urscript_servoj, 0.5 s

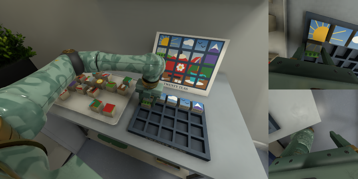R joints 84 77 -69 143 -130 115 -154, 350 -291 79, 0 0 -100, 0 -100 0, 110. L joints 94 36 -86 106 118 -111 114, 502 146 42, 0 0 -100, 17 -99 0, 55. Torso joints 215. Base. Head 30 45. Camera 192 41 450, 61 35 -71, 50 -87 0
servoj([1.4594, 1.3396, -1.2107, 2.4883, -2.2763, 2.0154, -2.6793]) # right
rq_move(0) # right
servoj([1.6464, 0.6365, -1.4925, 1.8433, 2.0642, -1.9359, 1.9951]) # left
rq_move(128) # left
set_torso([0.215])
set_base([0.000, 0.000, 0.0000])
set_head([0.5252, 0.7853])

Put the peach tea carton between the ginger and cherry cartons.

servoj([1.6896, 0.6409, -1.4931, 1.8482, 2.1179, -1.9567, 2.0080]) # left
